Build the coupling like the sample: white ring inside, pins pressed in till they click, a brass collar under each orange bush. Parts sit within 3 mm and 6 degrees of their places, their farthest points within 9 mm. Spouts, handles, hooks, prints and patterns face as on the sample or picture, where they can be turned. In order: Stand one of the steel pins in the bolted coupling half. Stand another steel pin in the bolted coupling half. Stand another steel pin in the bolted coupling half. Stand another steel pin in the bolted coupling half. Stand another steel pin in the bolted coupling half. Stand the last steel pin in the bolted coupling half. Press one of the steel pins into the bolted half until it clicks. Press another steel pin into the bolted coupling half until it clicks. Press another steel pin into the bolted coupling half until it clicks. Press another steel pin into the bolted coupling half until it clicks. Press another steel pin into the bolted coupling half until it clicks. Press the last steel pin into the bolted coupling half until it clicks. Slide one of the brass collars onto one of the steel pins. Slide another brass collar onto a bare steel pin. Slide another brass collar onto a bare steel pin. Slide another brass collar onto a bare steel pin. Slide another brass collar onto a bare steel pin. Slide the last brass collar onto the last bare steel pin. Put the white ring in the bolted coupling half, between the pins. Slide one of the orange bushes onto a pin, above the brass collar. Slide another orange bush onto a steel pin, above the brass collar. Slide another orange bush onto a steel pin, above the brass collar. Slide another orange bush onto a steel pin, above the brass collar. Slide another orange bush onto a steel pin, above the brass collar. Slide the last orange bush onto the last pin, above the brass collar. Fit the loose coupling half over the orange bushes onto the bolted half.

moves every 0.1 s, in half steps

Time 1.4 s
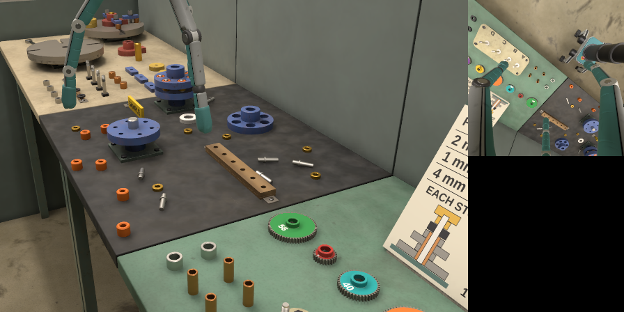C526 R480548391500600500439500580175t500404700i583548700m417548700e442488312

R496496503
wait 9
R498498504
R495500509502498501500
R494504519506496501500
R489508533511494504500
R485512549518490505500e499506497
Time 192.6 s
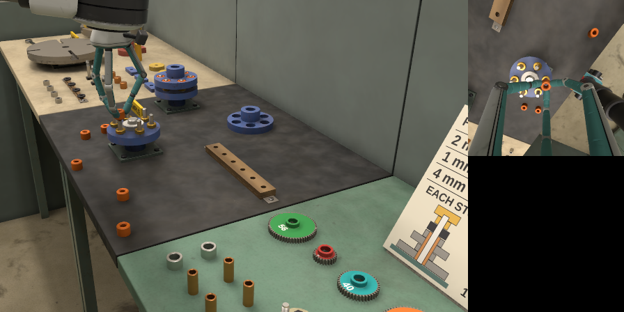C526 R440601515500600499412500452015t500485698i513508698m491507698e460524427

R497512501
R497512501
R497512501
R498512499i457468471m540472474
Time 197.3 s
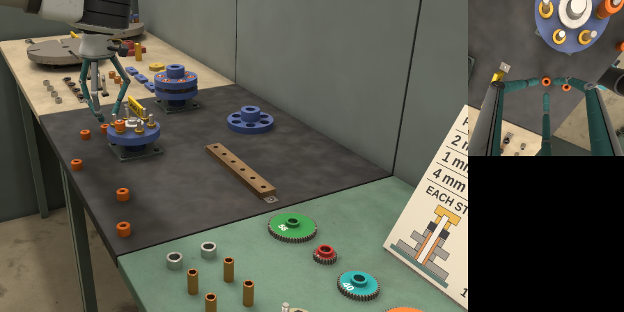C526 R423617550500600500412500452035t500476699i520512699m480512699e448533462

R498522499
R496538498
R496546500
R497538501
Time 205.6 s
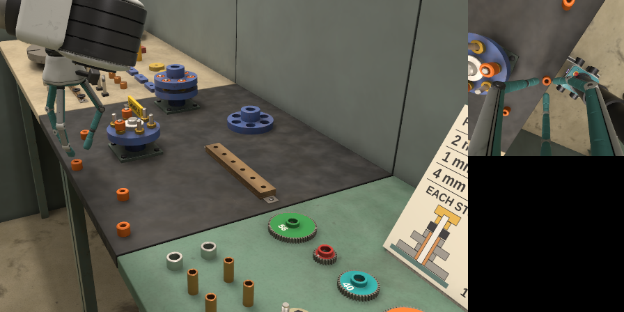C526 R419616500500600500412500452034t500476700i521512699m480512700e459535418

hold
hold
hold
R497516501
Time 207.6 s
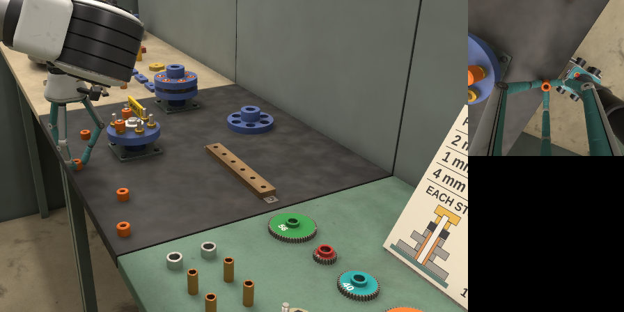C526 R418625500500600500412500452017t500485698i514507698m488507698e457540418

Rt500515495
Ri479488491
Rt500514495
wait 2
R499476502t500524490i467481483m533481482
R502454508t500534484i456475474m543475473
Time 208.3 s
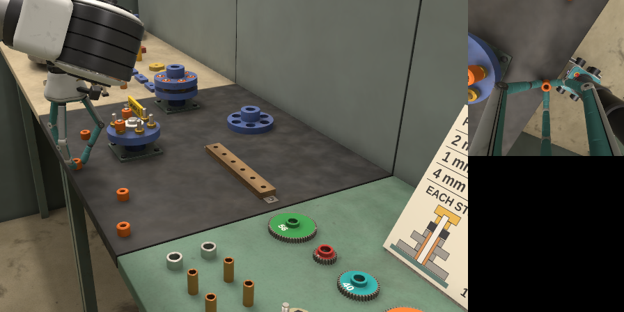C526 R419624500500600500412500452016t500486697i513508698m489507698e457540418

R518426530i455474473m544474472
R534412555499500502500
R552404579498500504500
R561404593
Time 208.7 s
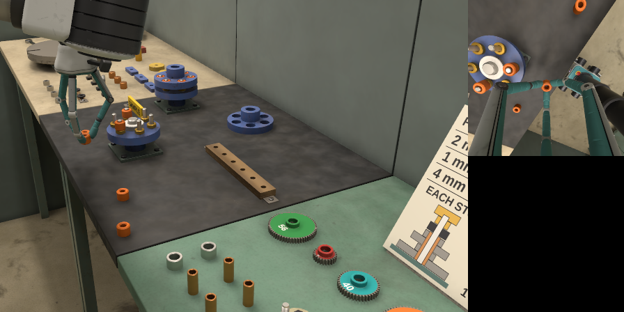C526 R424611508499600500412499452015t500487697i513508698m489508698e459532423

R564408599497500505500
R562416595
R549448577e497460560
R535482553e496482541
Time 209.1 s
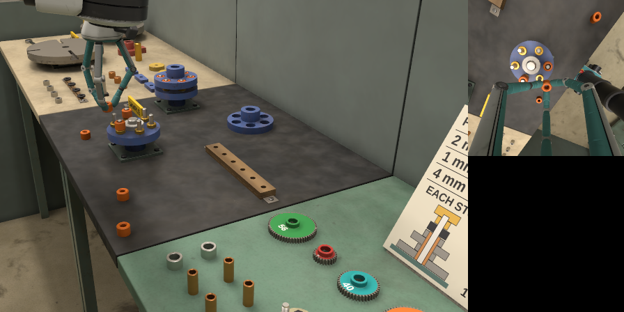C526 R434599522497600498412496452015t500487697i513508698m489508698e459524434

R517502527500500500500
hold
R500502504
Rt500532486i454474472m544473472
hold
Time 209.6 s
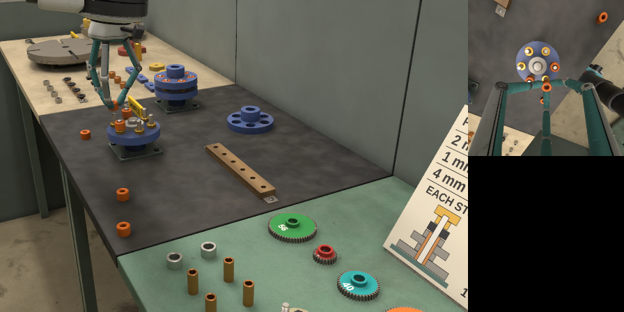C526 R436600524497600498412496452015t500487697i513508698m489508698e459523436

hold
R497504501
R496510498
R496514498
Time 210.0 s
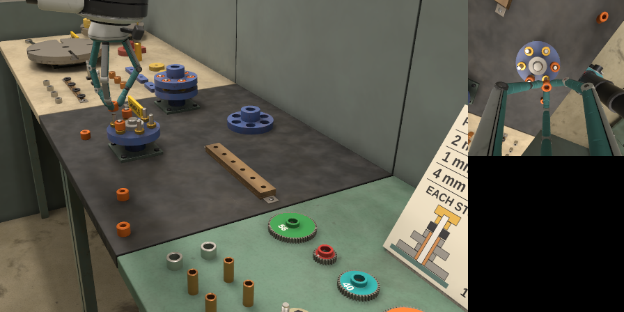C526 R435601524497600498412496452015t500487697i513508698m489508698e459524436

R496516498
R497514501
R497514501
R497512501
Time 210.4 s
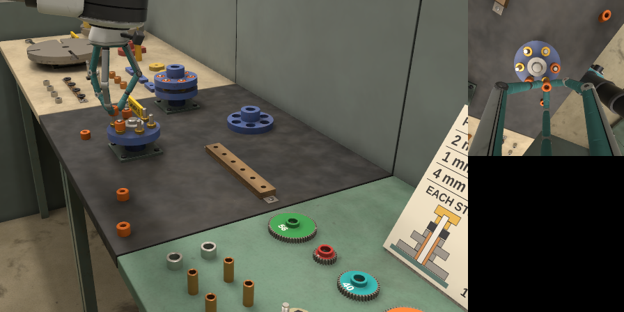C526 R435603524497600499412496452015t500487697i513508698m489508698e459525436

R496512498
R496512498t500531487
hold
hold
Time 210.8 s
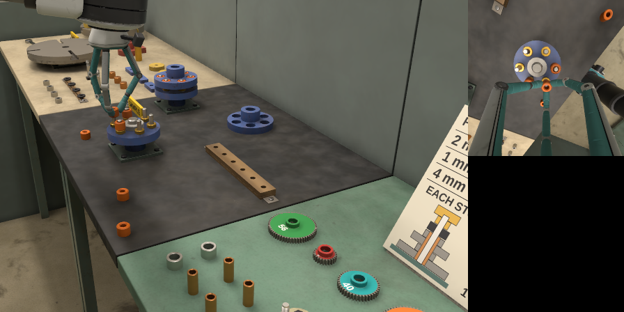C526 R436604524497600499412497452015t500487697i513508698m489508698e459526436

hold
R498518499
R498530499
R496540498
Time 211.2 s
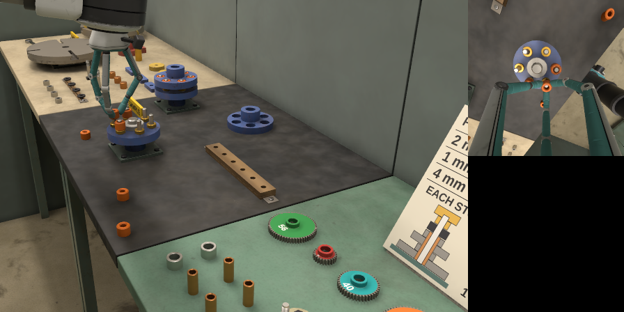C526 R436606524497600499412497452015t500487697i513508697m489507698e459526436

R496542498
R496534498
Rt500531487m545474471
Rt500533484i456474474m544474473
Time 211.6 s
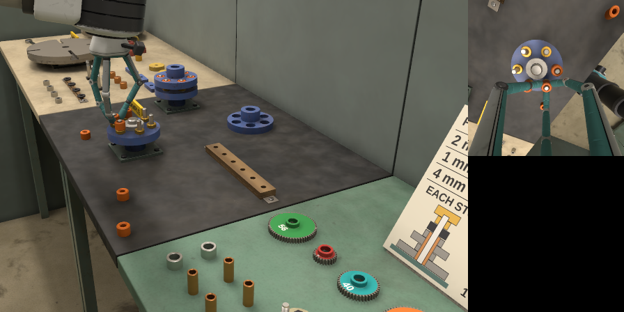C526 R436608524497600499412497452015t500486697i513508697m489507697e458528436

hold
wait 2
R497508496
R497500496t500525490i466479483m534479482
R496498498t500509497i488493496m512493496
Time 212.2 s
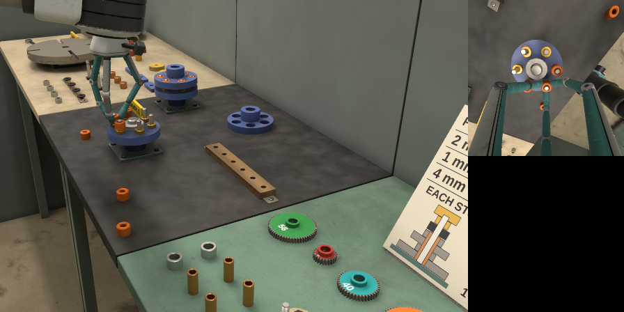C526 R436608524497600499412497452015t500487696i513508697m489508698e458528436

R496496498t500499500i500501500m500501500
R496480498i501501500m500501500
R493464501t500499500i501501500m499501500
R473454515t500499500i501501500
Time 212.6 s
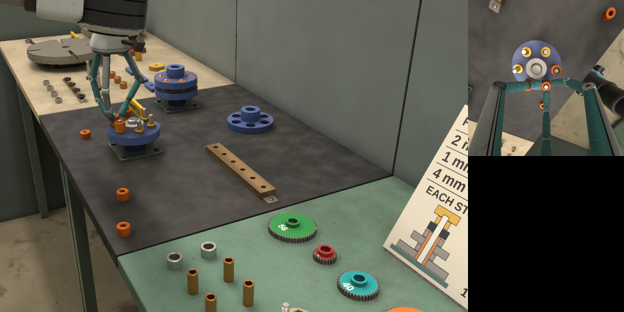C526 R435605524497600499412496452020t500484696i515510698m486509698e458527436

R451460530501500498500
R427498549t500497501i503501500m495502500
R415536559500500496500t500496502i504501501m494502501
R411566563500500496500t500495502i504501501m495502501
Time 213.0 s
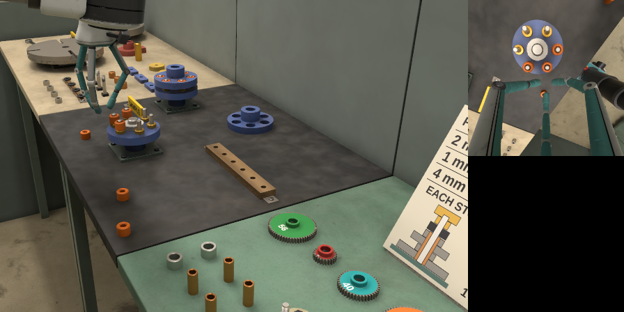C526 R425606531498600499412498452029t500480698i518511699m482511699e457527444

R412572561503500495500t500496502i503501501m497501501e464540578
R426564553e467534564
R442548539e474530543
R464530524t500499500e484520525
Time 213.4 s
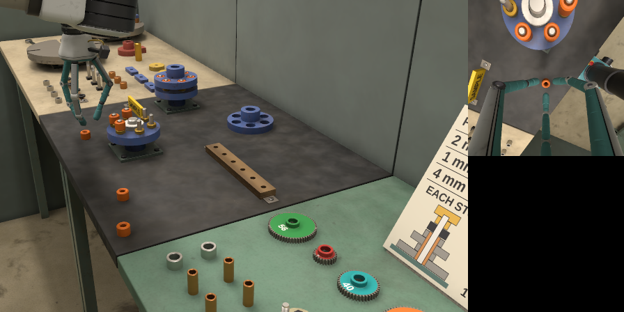C526 R414615539500600500412500452033t500477699i520512699m480511699e451533455

hold
hold
hold
hold
R497516501
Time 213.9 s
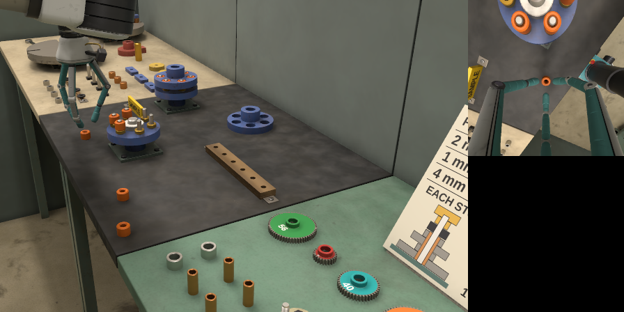C526 R413617540500600500412500452034t500476699i520512699m480511699e450534456

R496532500
R496544500
R497544501
R497532501
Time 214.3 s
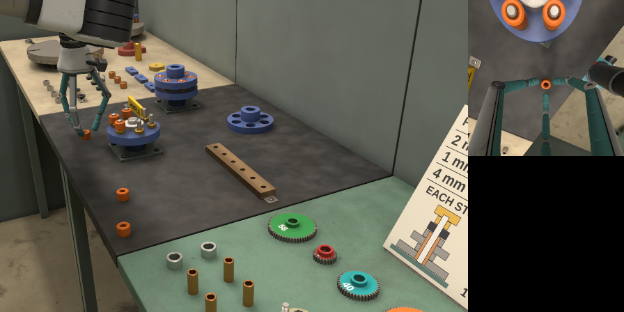C526 R413623540500600500412500452034t500476699i520512699m480511699e449537456

hold
hold
Rt500502500i498499500m502499500
Rt500508500i494496500m507496500
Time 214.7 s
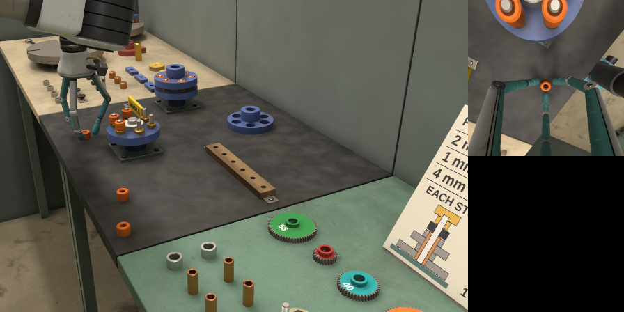C526 R413625540500600500412500452031t500478699i519511699m481511699e449539456

Rt500501500i499500500m501499500
Rt500506499i492496498m508496498
Rt500502500i499499500m502499500
Rt500504501i498498501m503498501
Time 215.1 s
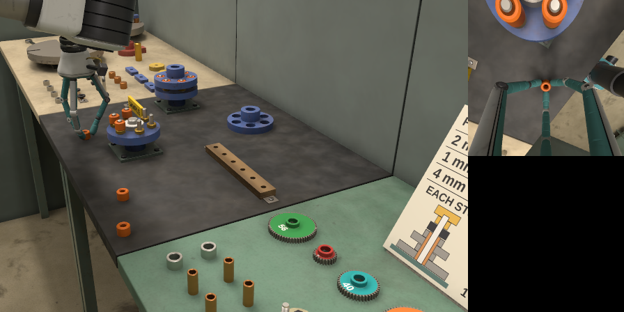C526 R413625540500600500412500452021t500482699i515509699m486508699e449539456

Rt500503499i496497499m504497499
Rt500510496i485492494m514492494
Rt500517493i477487490m522487490
Ri477488490m522488490
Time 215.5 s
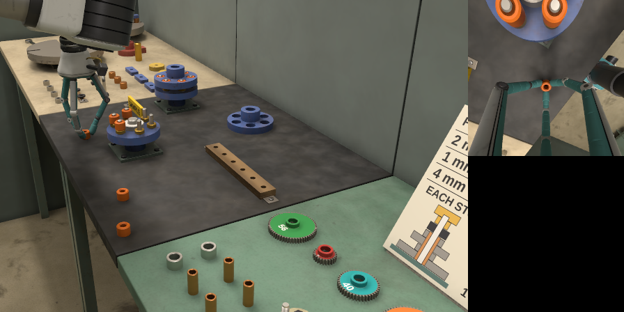C526 R413625540500600500412500452017t500485698i513508698m488507699e449539456

hold
hold
R500474500t500525490i466480482m534481482
R503450499t500534484i455474473m544474473
R518418496t500535484i454474472m545474472
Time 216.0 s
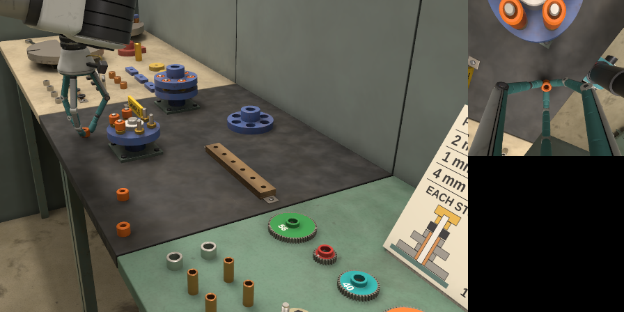C526 R413623540500600500412500452016t500486698i513508698m488508698e449537456

R538400493t500534484i454474471m545473471
R573398488497500501500t500533485i454473471
R603406483496500503500
R626418478
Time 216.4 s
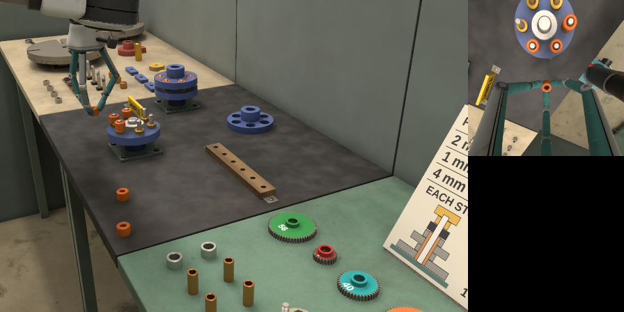C526 R422607538500600500412499452015t500487697i512509698m488508698e453529452

R636424477498500504500
R639434476498500504500
R629450477498500504500
R595486481
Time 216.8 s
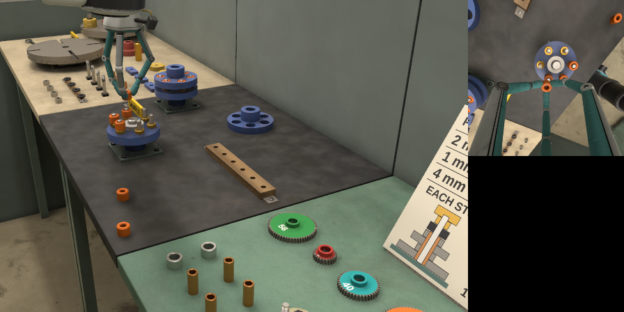C526 R444597534497600499412497452015t500487697i512509698m488508698e457522444

R556520490
R523530496t500532486m546474471
hold
hold
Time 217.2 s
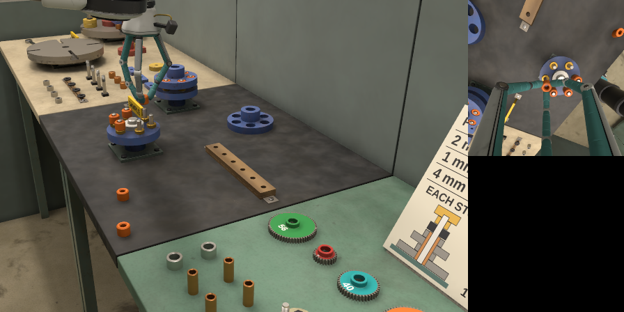C526 R452600533496600498412496452015t500487697i513508698m488508698e458523442

hold
hold
R497506501e500498500
R498512499i453474471
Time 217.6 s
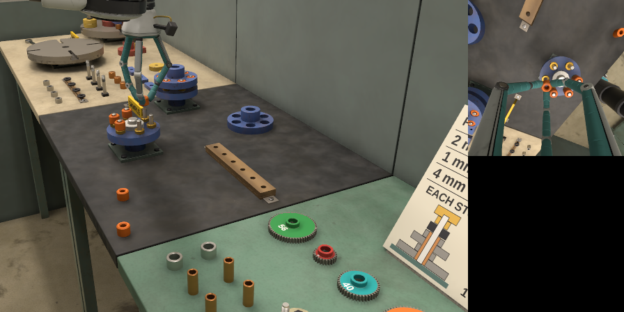C526 R451600533497600498412496452015t500487697i513508698m489508698e458524442

R498516499
R498514499
R497514501
R497512501
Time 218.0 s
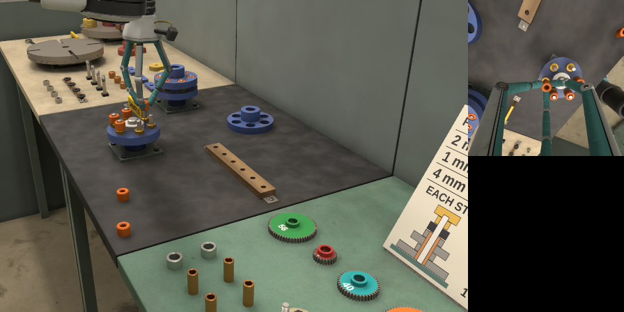C526 R452603533497600498412496452015t500487697i512509698m488508698e457524442

R497512501
R496512498
R498512499
Rt500531486i453474470m547474470
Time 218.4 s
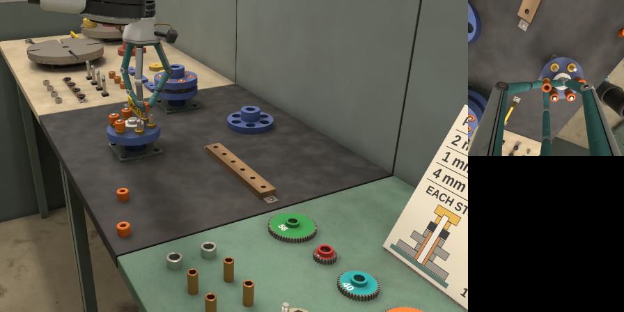C526 R452604533497600499412497452015t500487697i512509698m488508698e457525442

hold
hold
R496516500
R496528498
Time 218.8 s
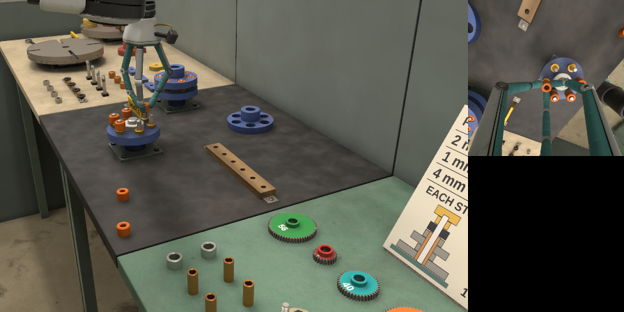C526 R452604533497600499412497452015t500487697i512509698m488508698e457525442

R496538498
R496542498
R496534498
hold
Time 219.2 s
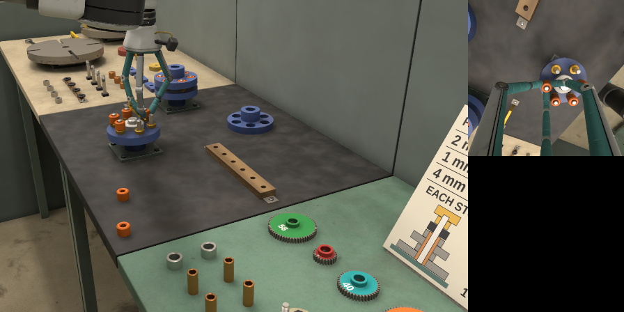C526 R452608533497600499412497452015t500487697i512509698m488508698e457527442

Rt500530488i454474472m546475471
Rt500534484i456473473m544473472
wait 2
R496510498
R495502497t500526489i466479482m535479481
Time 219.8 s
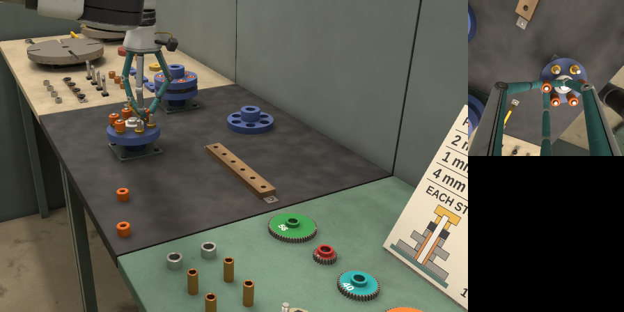C526 R452608533497600499412497452015t500487696i512508698m488508698e457528442

R496500498t500509497i488492496m513493496
R496500498t500499500i500501500m500501500
Ri501501500m499501500
R496498498
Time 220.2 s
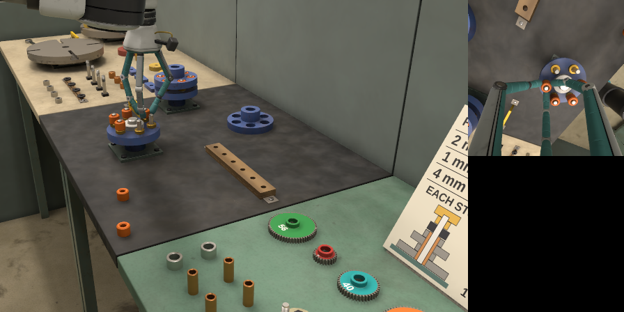C526 R452608533497600498412496452020t500484697i514510698m486509698e457527442

R497476496t500501500
R496452491t500498500i502501500m499501500
R494438460m498501500
R492444423e521468420
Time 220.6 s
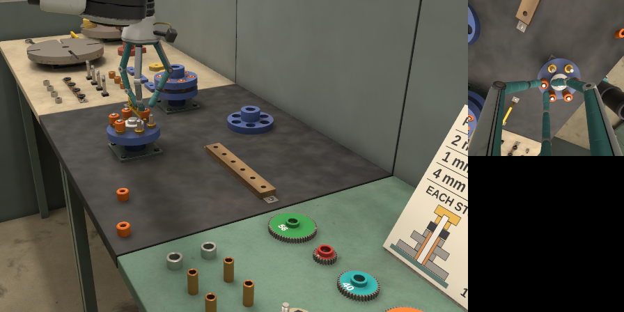C526 R451602530497600498412497452024t500482697i516510698m484510699e458525440

R494474383501500498500t500498501i503501501m496502500
R494506357t500496502i504501501m496502501
R492530345501500498500t500496502
R490540339t500497501
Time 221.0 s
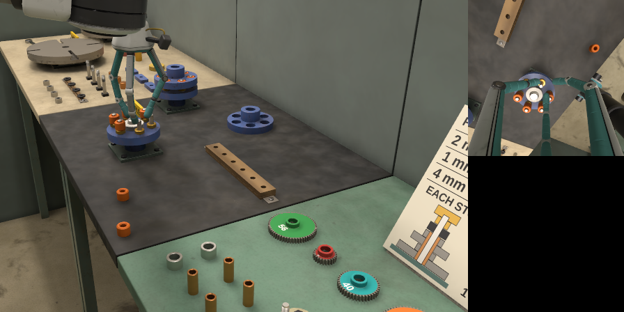C526 R451602511498600499412498452031t500479699i519511699m481512699e461524420

R490542339499500497500m499500500
R488544338t500498500
R488542343499500497500i501500500
R489542350501500498500e457504349
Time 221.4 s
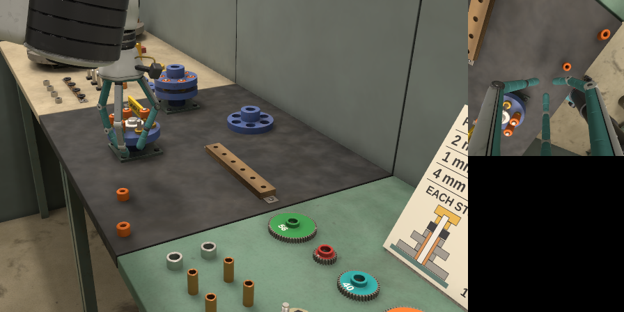C526 R450609486499600500412499452034t500476699i520511699m480512699e458527395

R490544381e460502378
R492544416
R495532456
R497518480
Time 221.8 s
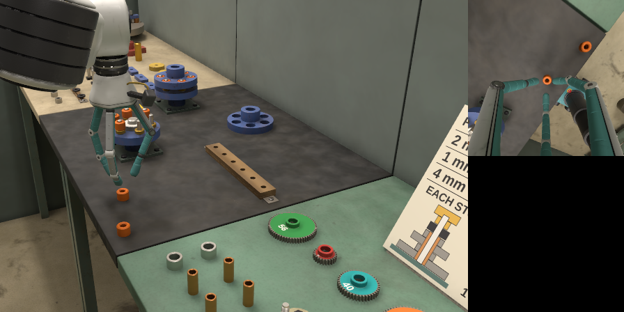C526 R449616469500600500412500452034t500476699i520511699m480512699e453527379

hold
hold
hold
R497514501
R497530501
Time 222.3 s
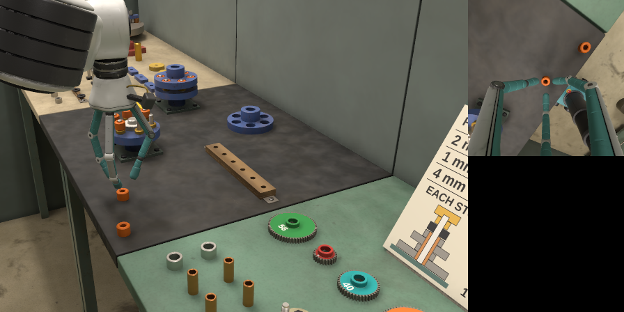C526 R449617468500600500412500452034t500476699i520511699m480512699e452528379

R497544501
R497544501
R497532501
hold
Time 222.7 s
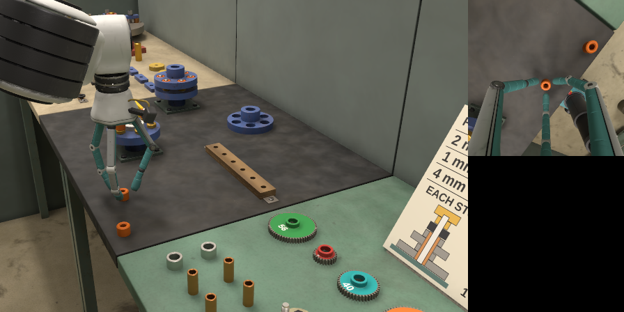C526 R449624468500600500412500452034t500476699i520511699m480512699e452531380

hold
Rt500502500i498499500m502499500
Rt500507500i494497500m507496500
Rt500511500i491495500m509495500
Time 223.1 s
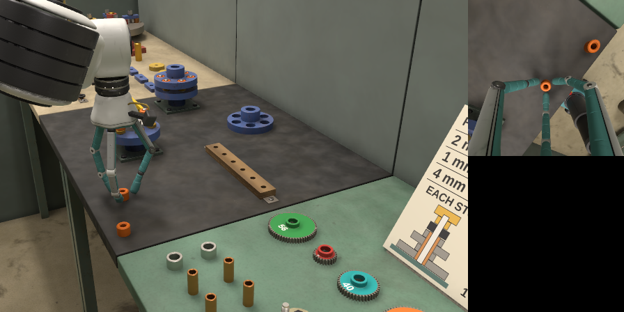C526 R449625468500600500412500452029t500479699i518510699m482510699e452531380

Rt500504499i494497498m506496498
Rt500499500i501500500m500499500
Rt500506498i492495497m509495497
Rt500515495i483491494m518491493
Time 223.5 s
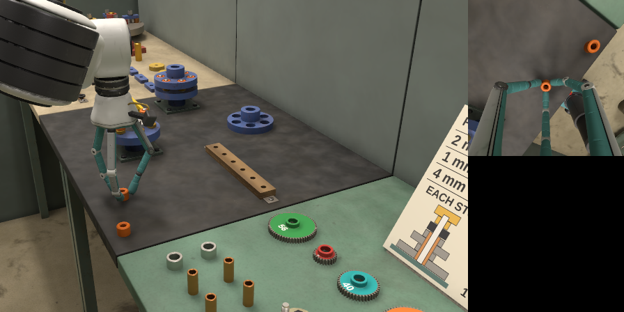C526 R449625468500600500412500452020t500483699i515508699m487507699e452531380

Rt500519493i476487490m524486489
hold
Rt500516495
hold
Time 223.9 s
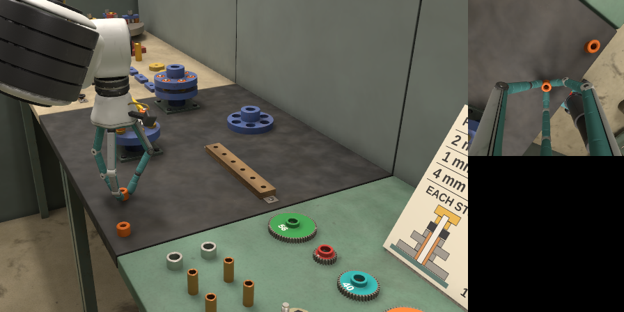C526 R449625468500600500412500452017t500485698i513508698m488508699e452531380

hold
R498476504t500527489i465480482m535479481
R497456510t500536484i454474473m545473472
R498434540t500536483i454473472m546473471
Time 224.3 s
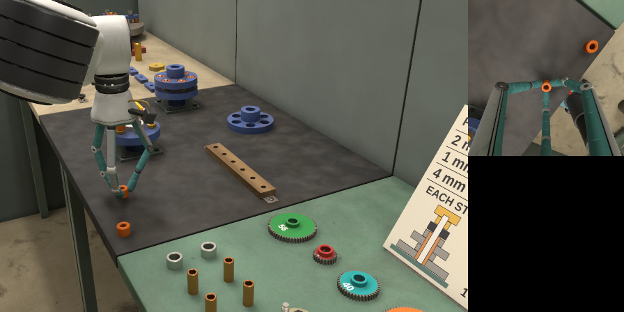C526 R449624469500600500412500452016t500486698i513508698m488507698e452530380

R501428573499500502500i454473471
R504428609m547472470
R504434630496500503500
R502438638e535478631
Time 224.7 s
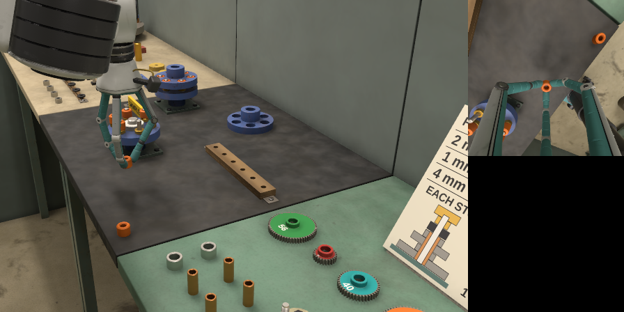C526 R450612482499600500412499452015t500487697i512508698m488507698e457528392

R503438641498500504500e528474636
R502442638
R503444632
R501458610
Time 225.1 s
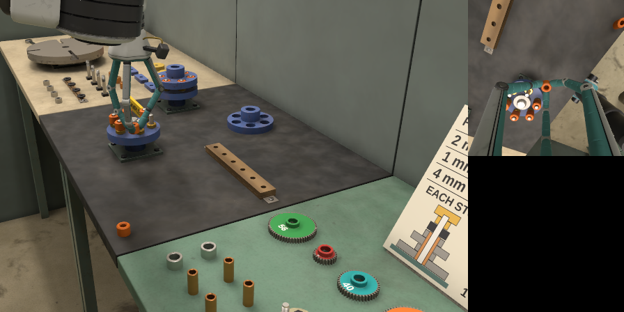C526 R451604501497600498412497452015t500487697i512508698m488507698e461524414

R499474581500500500500
R498488549
hold
hold
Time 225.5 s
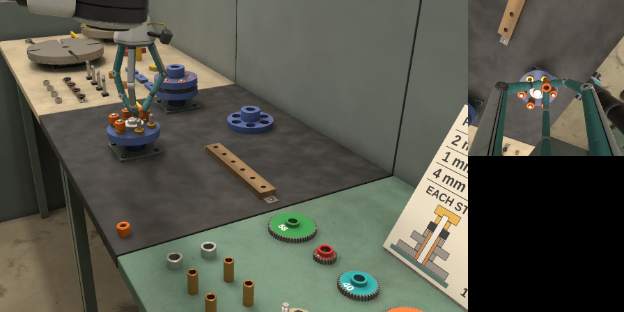C526 R451600514497600498412496452015t500487697i512508698m488507698e461523424

hold
hold
R497504501
R497510501
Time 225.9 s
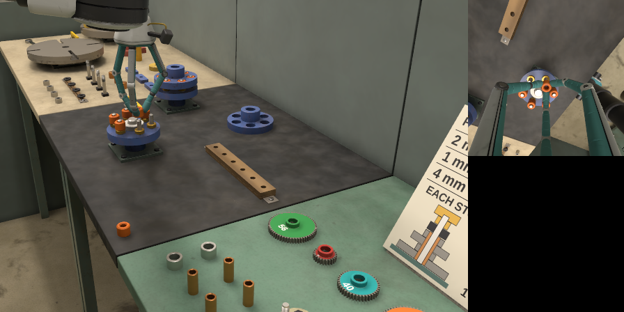C526 R451600515497600499412497452015t500487697i512508698m488507698e461523424

R497514501
R497514501
R497514501t500534485m548473470
R496512498
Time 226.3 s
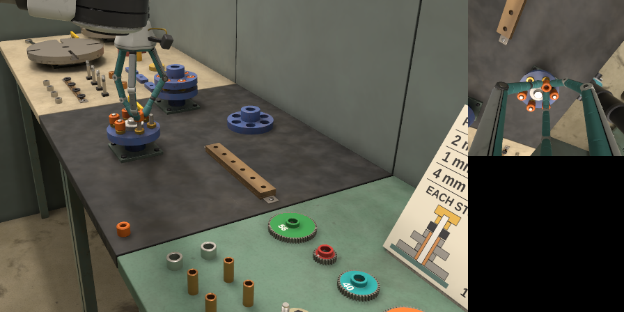C526 R451603515497600499412497452015t500487697i513508698m488508698e461524424

R496512498
R496512498
hold
hold
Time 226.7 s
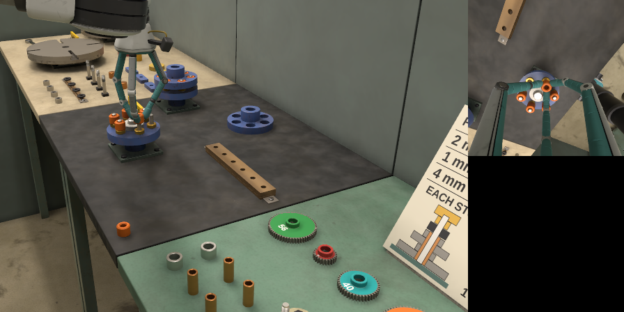C526 R451604515497600499412497452015t500487697i513508698m488508698e460525424

Ri453473470m547472470
hold
R498506499499500502500
hold
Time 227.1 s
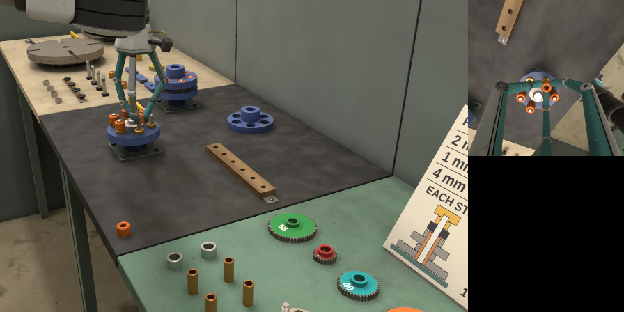C526 R451604515497600499412497452015t500487697i512508698m488508698e460525424

hold
hold
R496516500
R496528500
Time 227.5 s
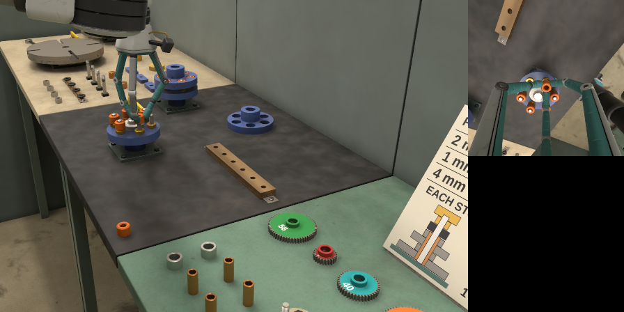C526 R451604515497600499412497452015t500487697i512508698m488507698e460525424

R495538497
R495542497
R495534497
hold
